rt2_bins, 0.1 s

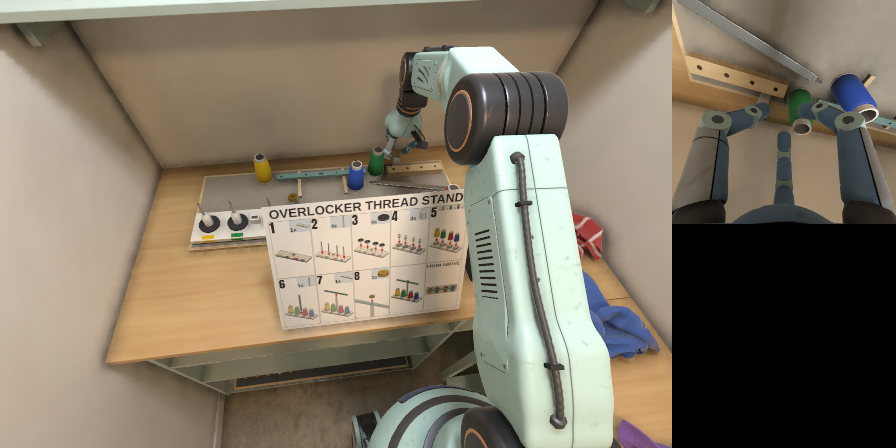R 695 -53 132, 19 1 -98, 24 97 5, 38, tips 0 -27 147, 23 14 146, -23 14 146. Base. Camera 41 201 707, 58 -7 -81, -12 -99 0

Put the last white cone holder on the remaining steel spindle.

0 137 122 120 127 127 125 187 128 128 128 128 128 128 128 128 128 128 128 128
